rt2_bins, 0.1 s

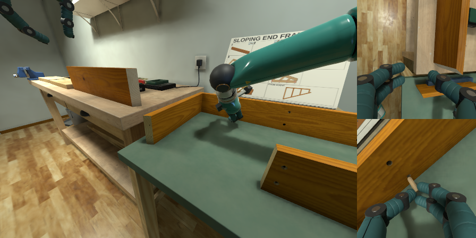R 666 -227 34, 55 -45 -70, -83 -38 -41, 0, tips 0 -9 145, 12 9 147, -12 4 145. L 521 279 298, 36 1 -93, 78 -56 29, 36, tips 0 27 146, 12 -26 146, -12 -26 147. Base. Head 0 25. Camera 198 0 234, 91 0 -42, 0 -100 0

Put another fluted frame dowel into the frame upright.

0 130 127 128 128 128 128 255 128 128 128 128 128 128 128 128 128 128 128 128 128 128 128 181 128 128 128 128 128 128 128 128 128 128 128 128 128 128
